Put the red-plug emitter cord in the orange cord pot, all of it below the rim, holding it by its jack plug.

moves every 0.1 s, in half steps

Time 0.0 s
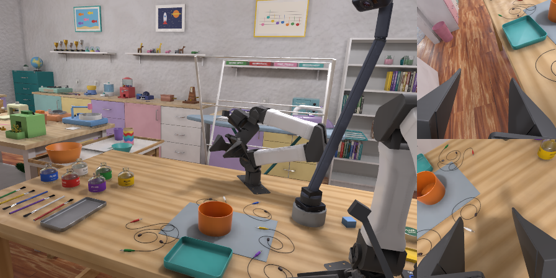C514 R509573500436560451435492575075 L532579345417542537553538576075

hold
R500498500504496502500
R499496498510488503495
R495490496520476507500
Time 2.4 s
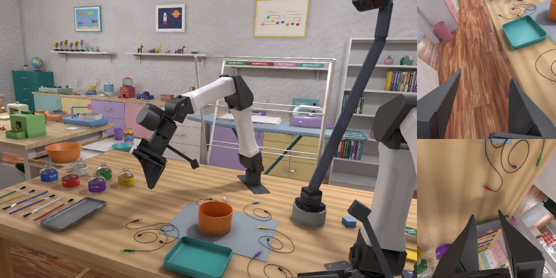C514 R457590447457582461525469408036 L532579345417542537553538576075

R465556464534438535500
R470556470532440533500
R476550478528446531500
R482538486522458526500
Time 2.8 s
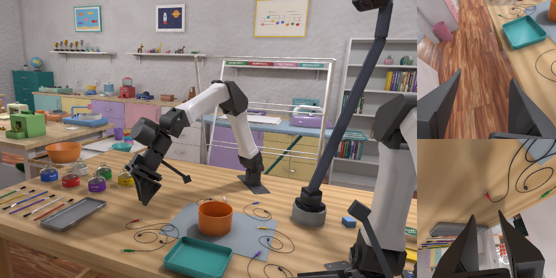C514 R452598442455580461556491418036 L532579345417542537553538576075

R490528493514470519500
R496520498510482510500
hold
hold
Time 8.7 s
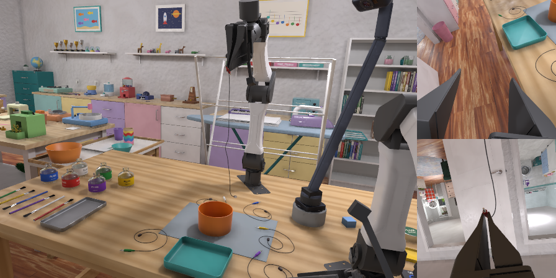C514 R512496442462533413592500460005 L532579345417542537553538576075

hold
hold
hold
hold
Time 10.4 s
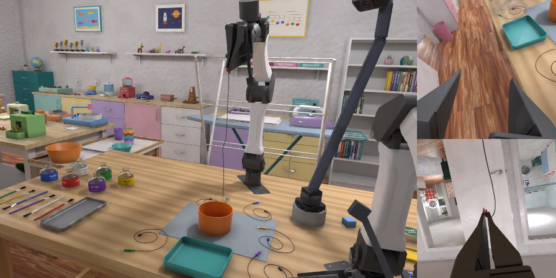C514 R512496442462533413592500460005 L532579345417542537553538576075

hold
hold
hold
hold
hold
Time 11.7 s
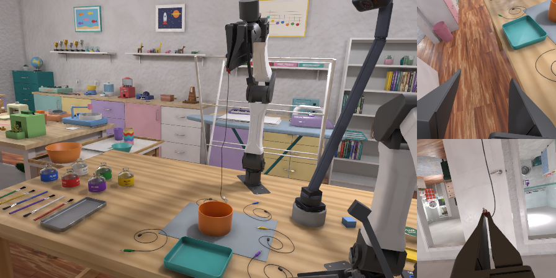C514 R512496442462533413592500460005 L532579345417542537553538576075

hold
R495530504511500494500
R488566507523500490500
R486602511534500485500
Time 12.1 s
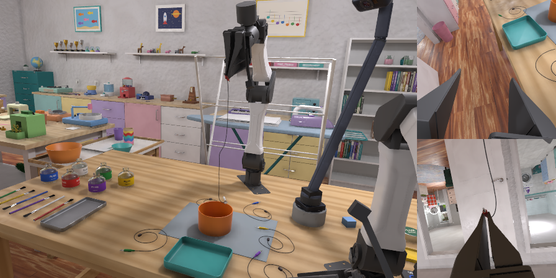C514 R511504443463542417592500460005 L532579345417542537553538576075

R490620513540502483500
R498622517541502482500
R504612519537502483500
R506596515532502486500
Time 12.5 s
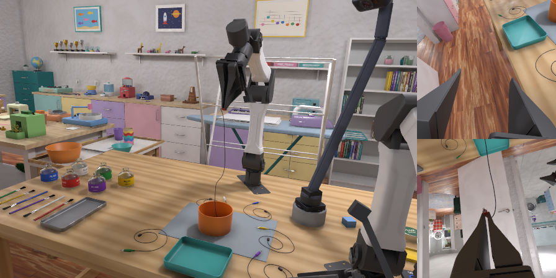C514 R511526445469565431591500459005 L532579345417542537553538576075

R504580509526502488500
R500548507517502492500
hold
R501508502
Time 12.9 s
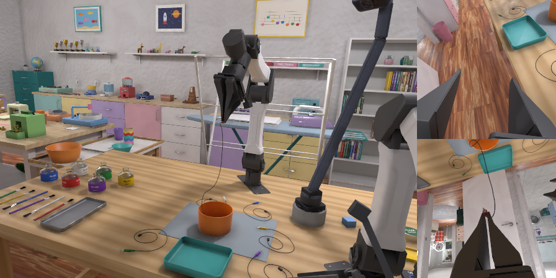C514 R511533446472572437591500459005 L532579345417542537553538576075

hold
hold
R498506501
hold
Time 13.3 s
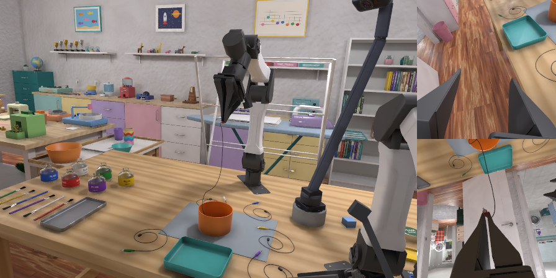C514 R511533446471572437591500458005 L532579345417542537553538576075

hold
R509516476506500498500
R520526450509500496500
R529540426514500495500
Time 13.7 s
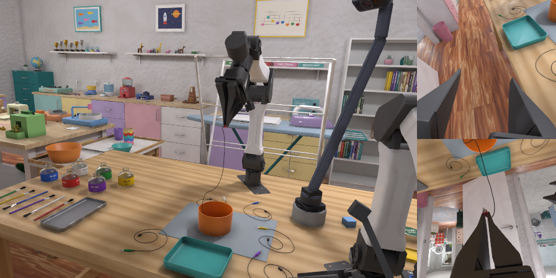C514 R514536440473575439591499459005 L532579345417542537553538576075

R532550419514502495500
R523558430515500494500
R512564446515500494500
R502560469511500494500
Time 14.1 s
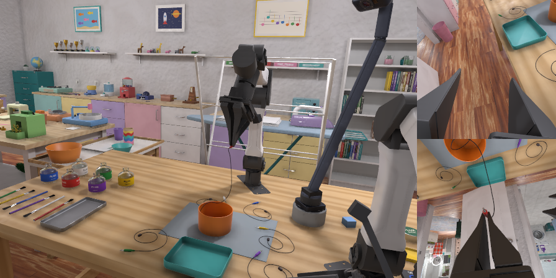C514 R517548428476582447591500458005 L532579345417542537553538576075

R498550484506500498500
R501534494
hold
hold
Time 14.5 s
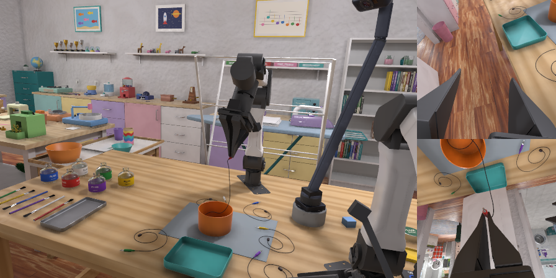C514 R517553427477583449591500458005 L532579345417542537553538576075

R502500499500500500500
R500498500
hold
hold
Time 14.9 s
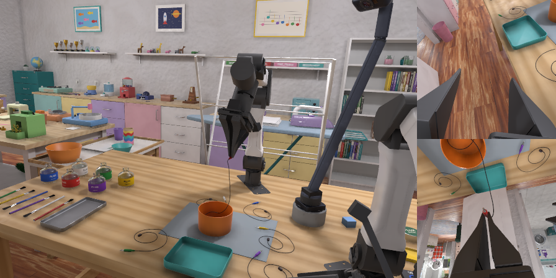C514 R517554427477583449591500458005 L532579345417542537553538576075

R476516505500516500500
R452538509500534500500
R446560511502550499500
R453568510502560499500
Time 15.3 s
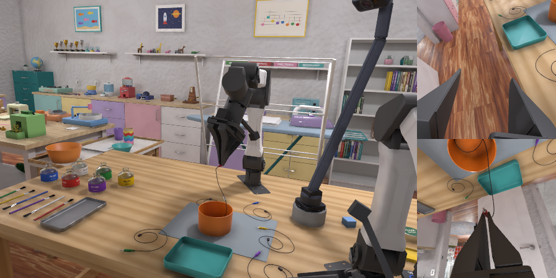C514 R509561428466583457579500439005 L532579345417542537553538576075

R472566506502560499500
R488560501502550499500
R493542500502532499500
hold
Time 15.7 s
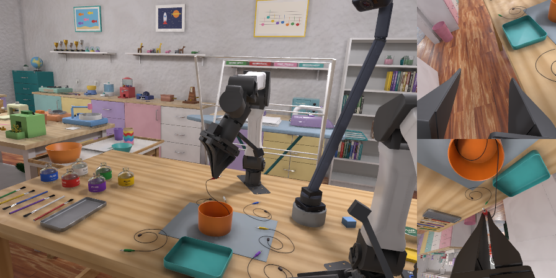C514 R507570429456584468558500419005 L532579345417542537553538576075

R500508500500504500500
hold
hold
hold
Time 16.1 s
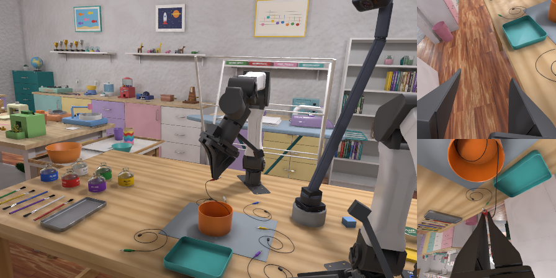C514 R507571429456584468558499418005 L532579345417542537553538576075

R502502499
hold
R504506512
R511514539503500498500
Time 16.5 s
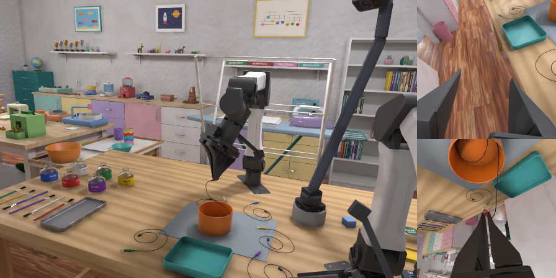C514 R507572430456584469558500418005 L532579345417542537553538576075

R525526566505500496500
R535534586507498492500
R532544586506498488500
R521554564510500483500
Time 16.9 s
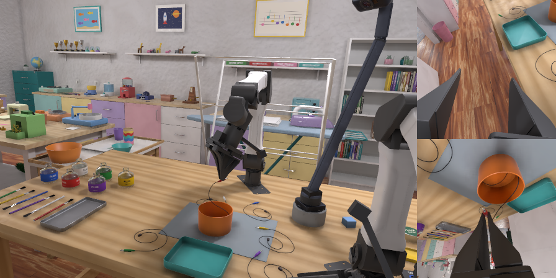C514 R513579445462588472559500419005 L532579345417542537553538576075

R502560526513500480500
R482560476514498479500
R470562450516498478500
R471564447514498479500
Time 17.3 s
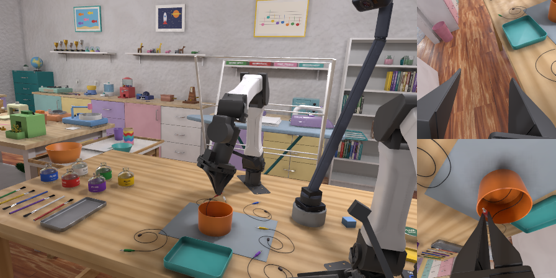C514 R510591441475595481559500419005 L532579345417542537553538576075

R481564464512498483500
R494562482510498487500
R503560490508498491500
R506552491
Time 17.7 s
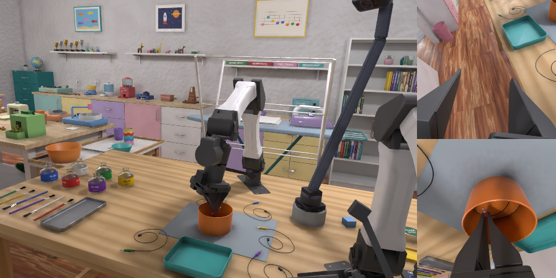C514 R509602437482597486560500420005 L532579345417542537553538576075

R504544492
R506534491
R507526492
hold
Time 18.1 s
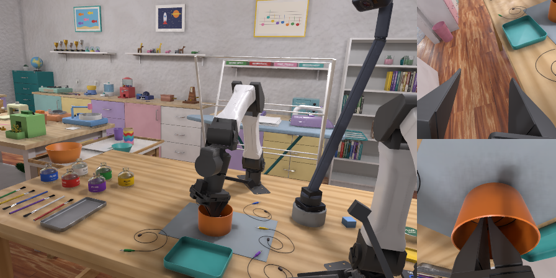C514 R509607435482597486560500420005 L532579345417542537553538576075

hold
hold
R503506500502500499513
hold
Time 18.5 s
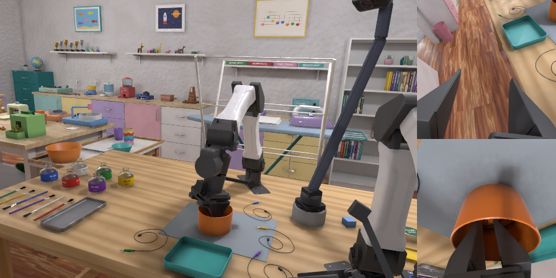C514 R509607435482598487560500420018 L532579345417542537553538576075

hold
hold
R502502499
R503490498
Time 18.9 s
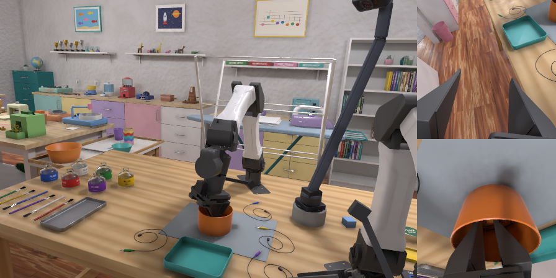C514 R509607435482598487560500420018 L532579345417542537553538576075

R504472495500498500503
R499438496492486506500
R498406497484470515540
R498384504475452524540
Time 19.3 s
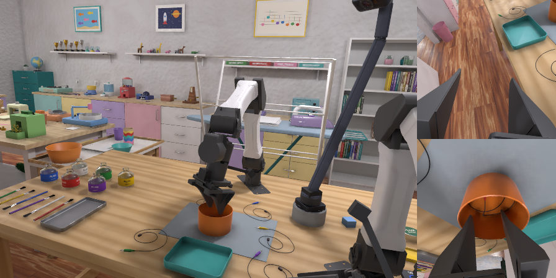C514 R509595435479596479570500428053 L532579345417542537553538576075

R498380511468440527532
R501390534468442524500
R507404557472450519500
R509428583483468510500
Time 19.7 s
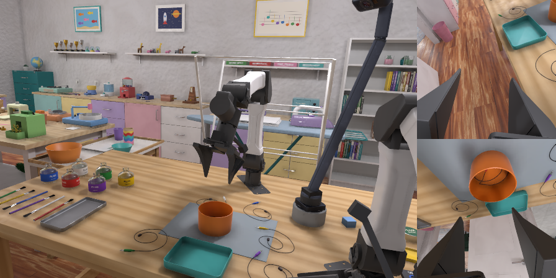C514 R509574442477585452590500457075 L532579345417542537553538576075

R512452596492486503500
R513474585
R512490563500498500500
R506498535
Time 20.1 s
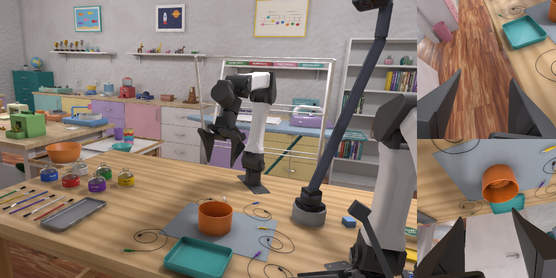C514 R511569456478584450592500460075 L532579345417542537553538576075

hold
R502500506
hold
hold
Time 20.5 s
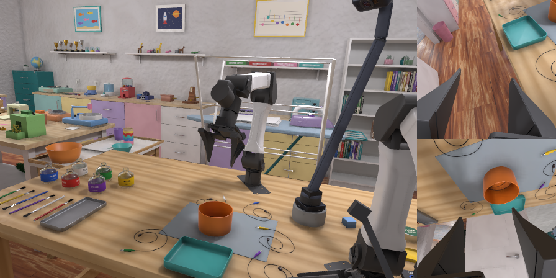C514 R511569457478584450592500460075 L532579345417542537553538576075

hold
hold
hold
hold
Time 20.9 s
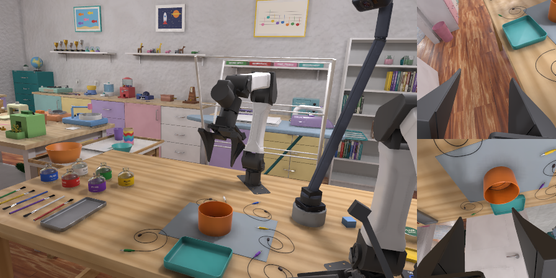C514 R511569457478584450592500460075 L532579345417542537553538576075

hold
hold
hold
hold
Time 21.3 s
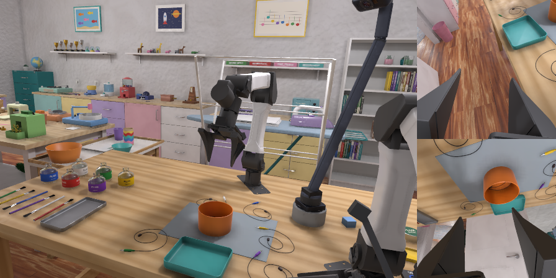C514 R511569457478584450592500460075 L532579345417542537553538576075

hold
hold
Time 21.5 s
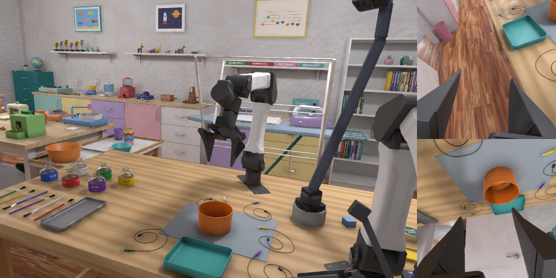C514 R511569457478584450592500460075 L532579345417542537553538576075

hold
hold
hold
hold
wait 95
done
